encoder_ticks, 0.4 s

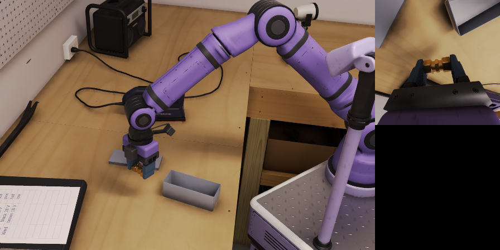R joints -54 42 14 88 -12 51 -31, 541 542 99, -1 0 -100, -98 -22 1, 51. Camera -393 1103 986, 66 -51 -56, -59 -81 5
1438,2530,2210,3052,1917,2627,1693,51

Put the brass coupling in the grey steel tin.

1472,2437,2255,3240,1885,2543,1592,42
